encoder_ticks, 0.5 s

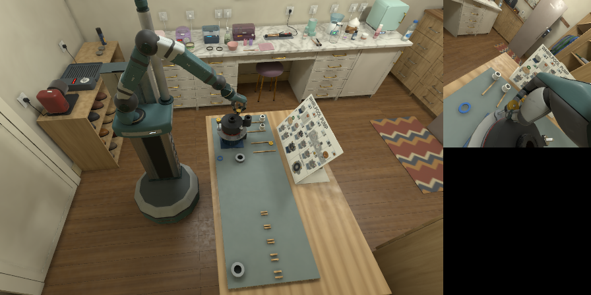R joints -90 26 106 11 0, 49 587 1074, 0 1 -100, 1 100 1, 11, tips 15 28 125, 16 64 126, 6 45 69. Torso joints 720. Base. Camera 985 396 1921, -62 6 -78, 10 99 0
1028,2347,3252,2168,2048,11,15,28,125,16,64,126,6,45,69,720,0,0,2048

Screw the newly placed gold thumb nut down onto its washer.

1028,2346,3252,2168,2049,14,2,28,125,28,64,126,6,45,68,720,0,0,2048
